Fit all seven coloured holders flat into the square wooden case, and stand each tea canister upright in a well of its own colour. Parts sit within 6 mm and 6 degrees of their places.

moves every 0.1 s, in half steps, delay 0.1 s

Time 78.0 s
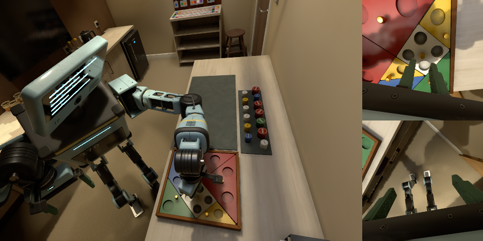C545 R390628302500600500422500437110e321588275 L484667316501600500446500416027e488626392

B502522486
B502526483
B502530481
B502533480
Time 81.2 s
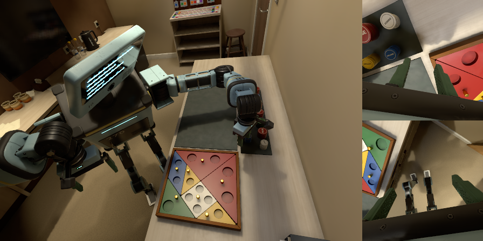C545 R406627317500600500413500451110e332588301 L542667371500600500428500431047e532628446

L545526561500504500500
L527536538
L515538519
L506524506
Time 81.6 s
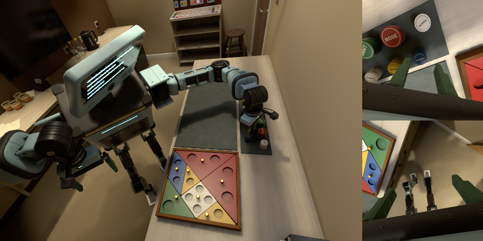C545 R406627317500600500413500451110e332588301 L551673385500600500426500433047e530628458

hold
L500500500
hold
L500502500
L498516499
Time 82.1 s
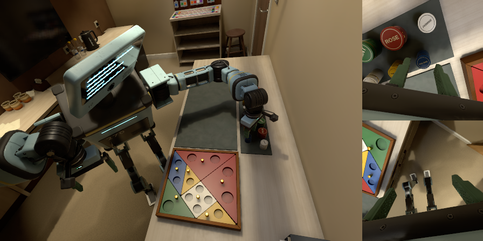C545 R406627317500600500413500451110e332588301 L552676386500600500426500433047e529629459

L498530499
L497536501
L500534500
L500524500
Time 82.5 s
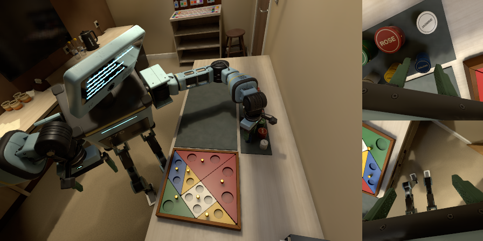C545 R406627317500600500413500451110e332588301 L552682385500600500426500433047e529629459

L500514500500500500475
L500508500
L500504500
hold
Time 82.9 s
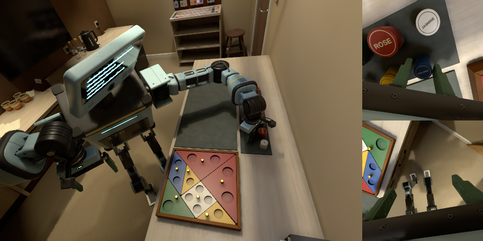C545 R406627317500600500413500451110e332588301 L552685385500600500426500433031e529630459

L500502500
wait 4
L500472500
L496442498
L479426489e505484491
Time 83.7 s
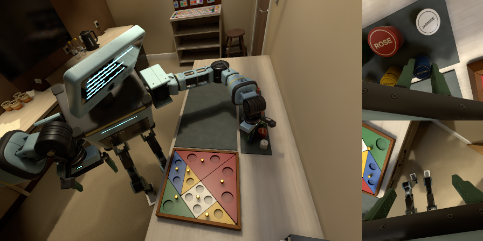C545 R406628317500600500413500451110e332588301 L552683385500600500426500433031e529630459

L459430480e505484482
L436448467e507490474
L416470457500502500500
L409486453
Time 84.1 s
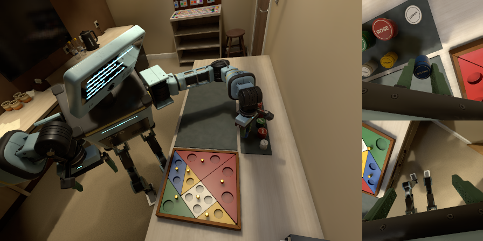C545 R406627317500600500413500451110e332588301 L543669381500600500426500433031e530627456

L408496452
L408500452
L408500452502500501500
L406500451
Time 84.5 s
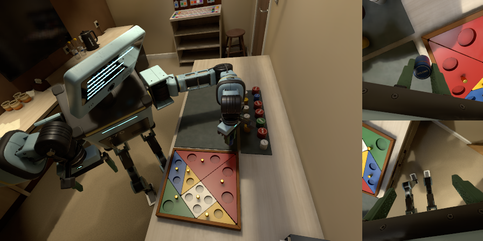C545 R406627317500600500413500451110e332588301 L523667371501600500426501433031e532628446

L406500451e500496425
L406500451
L406500451
L407502454
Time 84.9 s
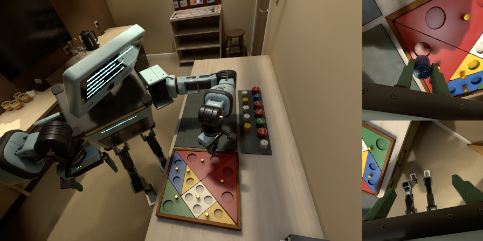C545 R406627317500600500413500451110e332588301 L502667360501600500426501433031e532628429

L408500452
L408500452500502500500e474496409
L408500452e469494410
L407502454e460496410
